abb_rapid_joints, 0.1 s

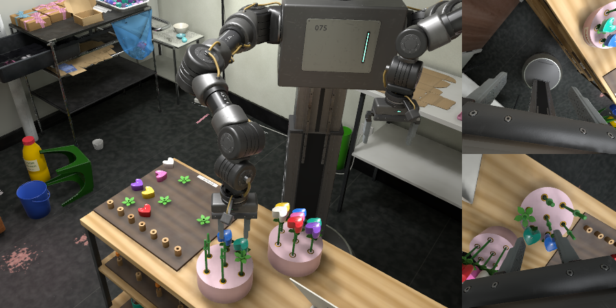R joints 95 23 -116 66 -70 13 -52, 633 -282 189, 0 -1 -100, 9 -100 1, 51. L joints 127 14 -121 136 -51 12 -153, 365 132 320, 0 0 -100, 0 -100 0, 110. Torso joints 894. Camera 1430 -232 1043, -80 -6 -60, -7 100 0
T_ROB_R: MoveAbsJ [94.5,23.3,-115.7,65.6,-69.8,13.2,-51.6], vmax, fine, tool0;
T_ROB_R: g_MoveTo 51.2;
T_ROB_L: MoveAbsJ [127.1,14.0,-120.7,136.3,-50.8,11.6,-153.5], vmax, fine, tool0;
T_ROB_L: g_MoveTo 110.0;
Set_torso [894.0];

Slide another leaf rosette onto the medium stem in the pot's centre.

T_ROB_R: MoveAbsJ [94.9,34.6,-114.9,82.0,-68.9,6.7,-46.0], vmax, fine, tool0;
T_ROB_L: MoveAbsJ [126.9,14.1,-120.8,136.4,-50.9,11.3,-153.5], vmax, fine, tool0;
Set_torso [895.3];
